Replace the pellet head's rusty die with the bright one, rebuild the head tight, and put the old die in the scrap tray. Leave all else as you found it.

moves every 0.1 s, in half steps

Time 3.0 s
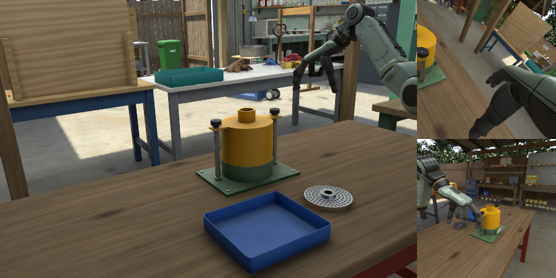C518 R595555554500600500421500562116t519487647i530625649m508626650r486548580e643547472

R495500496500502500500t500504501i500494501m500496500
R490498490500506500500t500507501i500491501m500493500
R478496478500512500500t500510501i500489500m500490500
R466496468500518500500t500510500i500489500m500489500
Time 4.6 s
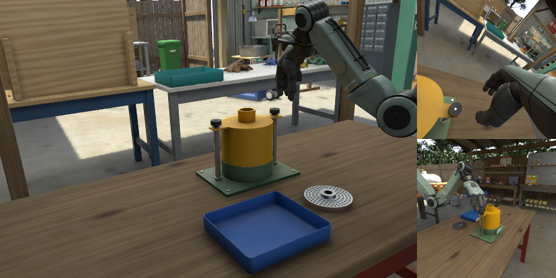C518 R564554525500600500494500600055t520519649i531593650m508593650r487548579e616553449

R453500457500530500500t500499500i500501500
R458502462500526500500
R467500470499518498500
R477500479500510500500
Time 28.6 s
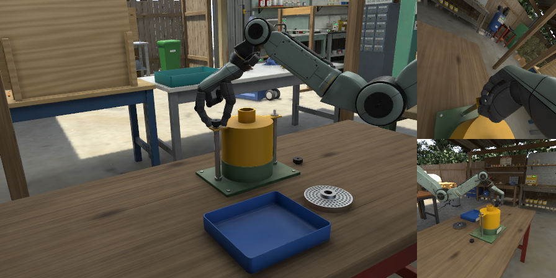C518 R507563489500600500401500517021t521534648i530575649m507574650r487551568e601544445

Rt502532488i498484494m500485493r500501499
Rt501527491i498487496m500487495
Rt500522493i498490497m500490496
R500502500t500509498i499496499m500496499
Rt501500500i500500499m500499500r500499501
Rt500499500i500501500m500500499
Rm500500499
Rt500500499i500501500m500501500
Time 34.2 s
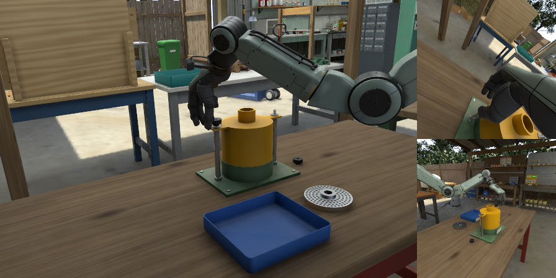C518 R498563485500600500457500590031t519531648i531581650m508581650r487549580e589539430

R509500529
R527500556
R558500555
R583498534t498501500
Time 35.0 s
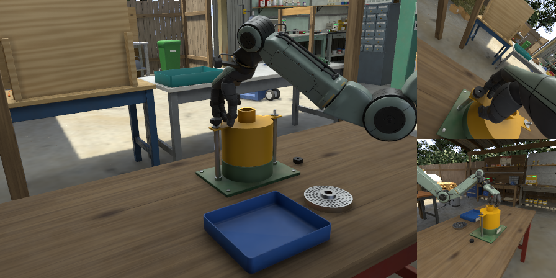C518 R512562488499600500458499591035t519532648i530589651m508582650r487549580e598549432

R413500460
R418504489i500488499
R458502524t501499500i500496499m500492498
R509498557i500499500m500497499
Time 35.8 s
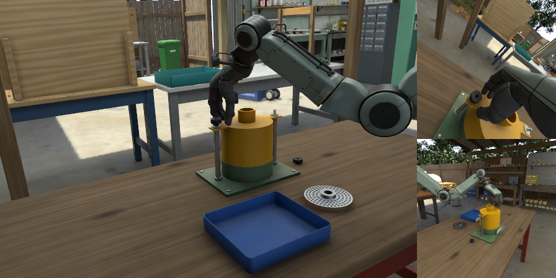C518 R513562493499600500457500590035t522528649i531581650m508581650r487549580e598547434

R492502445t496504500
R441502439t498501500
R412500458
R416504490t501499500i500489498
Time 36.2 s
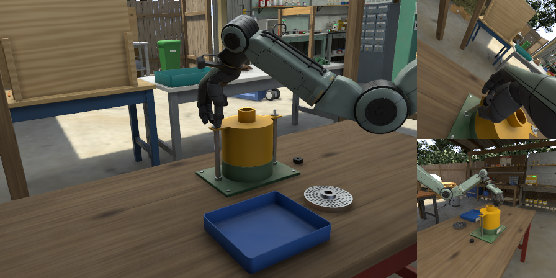C518 R505562485499600500458499591036t519531649i531584650m508588651r487549580e593544430

R459502525
R510498559i500499500
R558498559
R583500534i500501501
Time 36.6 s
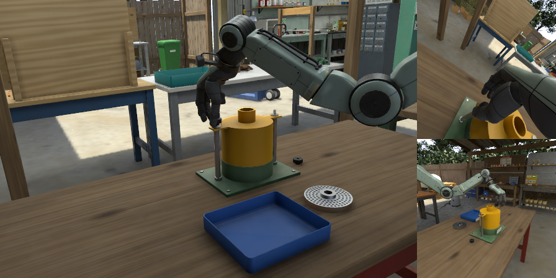C518 R506562493500600499457500590043t530520650i531581650m508581650r487549580e592541435

R578502500t491507499
R545502466500500500500t493512498
R488502442t498503500
R442502438t499500500
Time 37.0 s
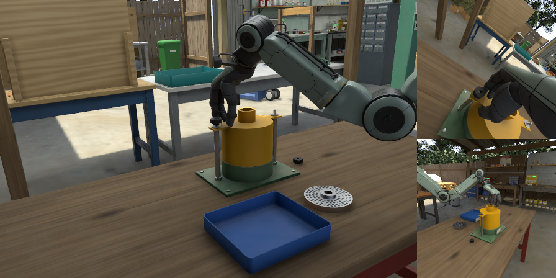C518 R514562489499600500458499591032t518532648i531586651m508581650r487549580e598549432

R446500473i500496499
R478502517i499488498
R497502523i499493498
Ri500499499
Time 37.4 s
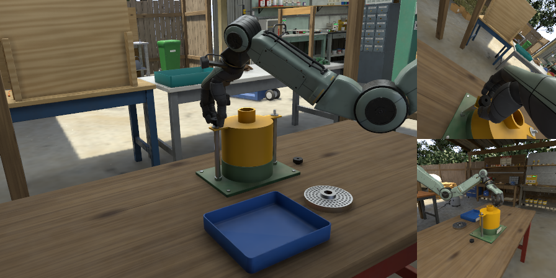C518 R507562489500600500457500590031t519531649i530579649m508581650r487549580e594544432

Ri500501500
R499500498
R500500500t500501500m500498500
R501498502500498500500t500505500i500497500m500495500
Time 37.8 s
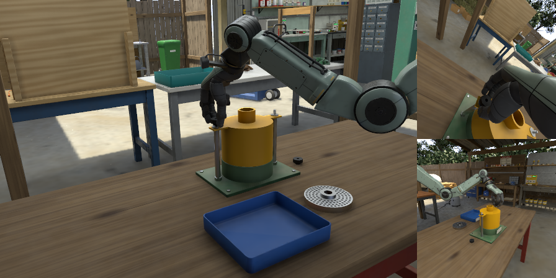C518 R507562489500600500457500590031t519531649i530581650m508580650r487549580e594544432

Ri500496500m500495500
R500498500500494500500t500501500m500495500
R500500500500486500500i500496501m500500499
R500500500500474500500t500505499i500499500m500497499
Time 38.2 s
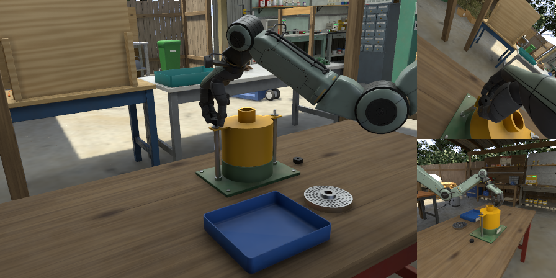C518 R507562489500600500449500586027t519531649i531577650m508577650r487549580e595544433

R500500500500462500500t501514497i500497499m500495498r500500497
R501500502500460500500t502521494i499494497m499491497r500500496
R500498500500464500500t502521494i499493497
R500492500500472500500i499492497m499490496r500500497
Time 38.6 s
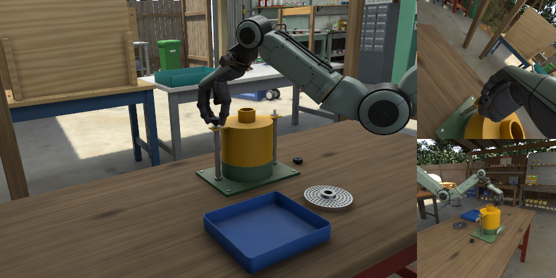C518 R507562489501600500427500568023t520535648i531577649m508577650r487549576e598546436

R498488501498482501500i499492498r500500497
R498490501498490501500t501519495r500500497
Rr500501497
Rr500501497
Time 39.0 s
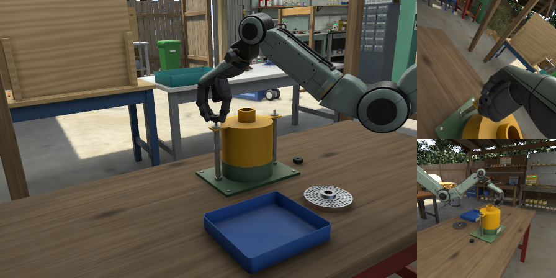C518 R507560489500600500423500563023t520535649i531577649m507576650r487549572e598546437

hold
Rt500518495m500491497r500501497
R501496502t500516495i499494498m500492497r500501497
R500490500t500515496m500493497
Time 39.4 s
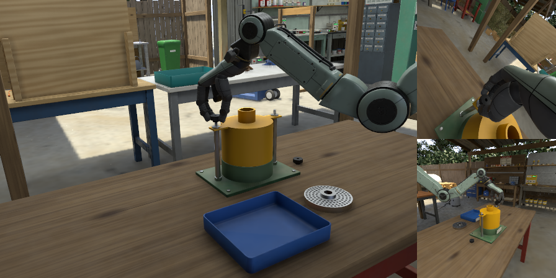C518 R507560489500600500423500564023t520535649i531577649m508576650r487551569e598546438

R500482500t499514497m500493498r500501498
R499478498t499513497i499494499
R500478491i499495499m500493498
R499484478t500512497
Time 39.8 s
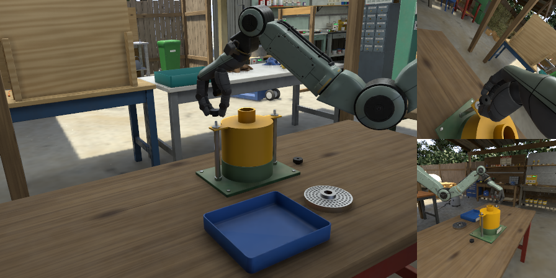C518 R507556488500600500423500564024t519535649i531577650m508577650r487551567e597544438

R498496455500498500500
R496510436500496500500
R495528425500494500500
R494546421500492500500
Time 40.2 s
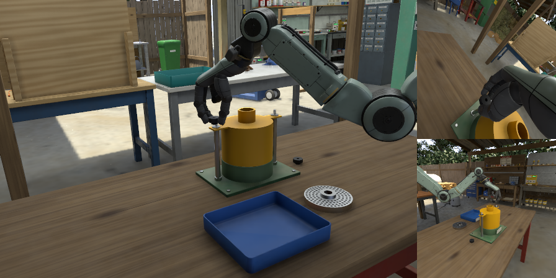C518 R506559473500600500421500561024t519534649i531577650m508577650r487551567e598548431

R496564427500492500500
R494574437500492500500
R496584447499492498500
R498592460499492498500
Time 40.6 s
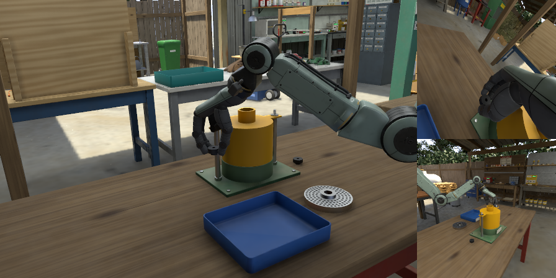C518 R505574461500600500417500556024t519534649i531577650m508577650r487551567e604557422

R498596471498492501500
R499596478499492503500
R499590487501492502500
R501582493500494500500
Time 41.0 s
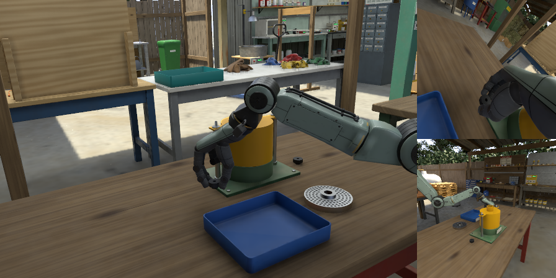C518 R504597455500600500414500551024t519534649i531577650m508577650r487551567e611562418

R501564497
R500548500499498503500
R500532500
R503522501500500500500
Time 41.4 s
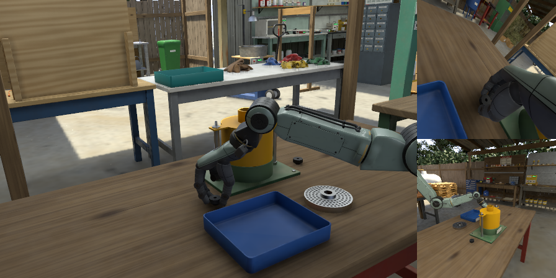C518 R504607455500600500413500550024t519534649i531577650m508577650r487551567e613564418

R500510500
hold
R500502500
hold
Rt499509498i499496499m500495498
Rt500503499i500498499m500498499
R500504500t500499500i500501500m500501500
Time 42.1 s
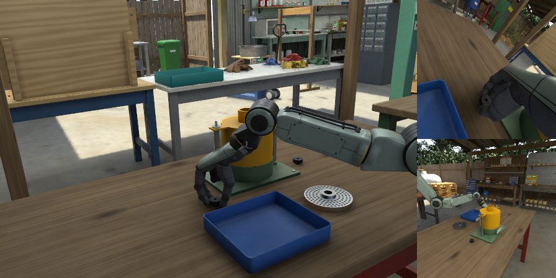C518 R504608455500600500413500550025t519534649i531578650m508577650r487551567e613564418

hold
R502502499t500499500i500501500m500501500
Rt500499500i500501500m500501500
R500504500t500497500i500503500m500503500
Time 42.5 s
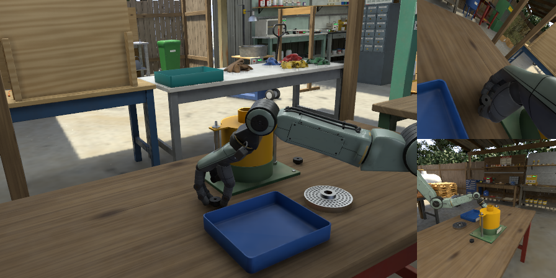C518 R504608455500600500413500550028t519533649i531580650m508579650r487551567e614564418

Rt500493500i500507500m500508500r500499503
R500502500t500488500i500509500m500512500r500497507
R500494500t500484500i500511500m500516499r500497509
R500484500t500482499i500511500m500517499r500498508
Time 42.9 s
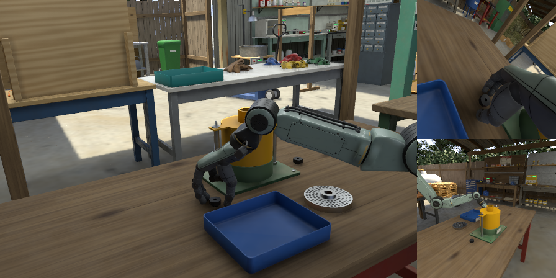C518 R504607455500600500413500550053t519520649i531590650m508593650r487548575e613564418

R498466501t500489500i500511500r500500506
R496450505t500492500i500511500m500507500
R491436512500504500500t500495501i500509500m500504501
R483426523500508500500t500497500i500505500
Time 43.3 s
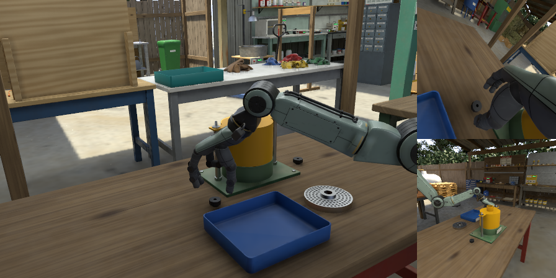C518 R503595457500600500414500552075t519509649i531603650m508603650r487549579e611562419

R480418534500510500500
R481414540500510500500
R488412548500512500500
R495414553499514498500
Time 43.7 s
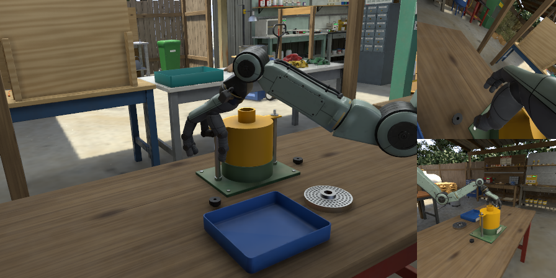C518 R500578465499600500418500558077t519508648i531604650m508604650r487549579e602554424

R504418555499514498500
R513422559502514499500
R525428564502514499500
R537436566500514500500
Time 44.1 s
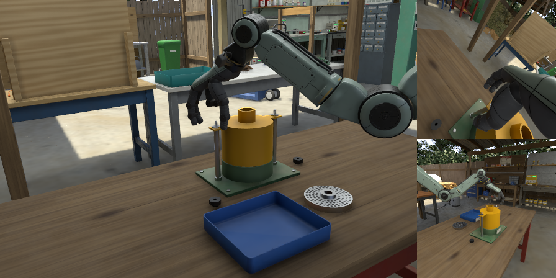C518 R504559480500600500426500568077t519508648i531604650m508604650r487549579e596546432

R550450568500514500500
R561460567500512500500
R569474562500512500500
R575486556502512499500
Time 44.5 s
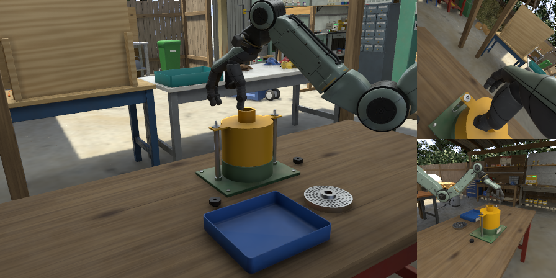C518 R518551495499600500433500575077t519508648i531604650m508604650r487549579e599546439

R568496544501508497500
R555500533499506498500
R538504522
R523504512
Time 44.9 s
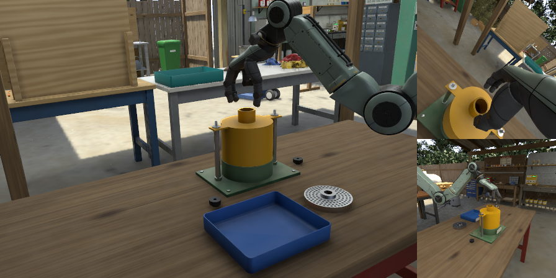C518 R528551501500600500436500577077t519508648i531604650m508604650r487549579e605549443

R510502506
R503500501500502500500
hold
hold
hold
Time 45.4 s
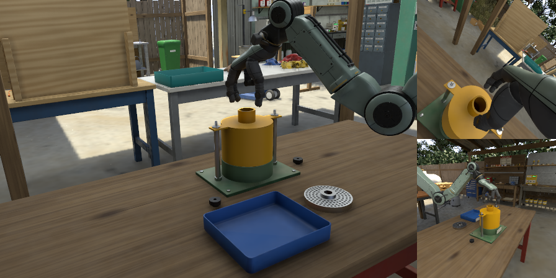C518 R530552502500600500437500577077t519508648i531604650m508604650r487549579e606549443

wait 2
R500506500t500505500i500497500m500497500
R500512500t500507500i500495500m500495500
R500522500i500495500
R500530500t500505500i500495500m500495500
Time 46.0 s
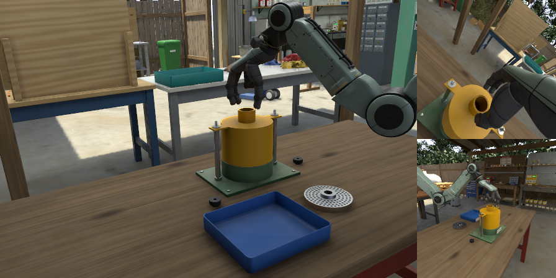C518 R530554502500600500437500577067t519514648i531600650m508600650r487549579e607551443

R500534500t500504500i500495500m500495500
R502530499t500504500i500495500m500495500
R502524499t500503500i500495500m500495500
R500514500t500504500i500495500m500495500
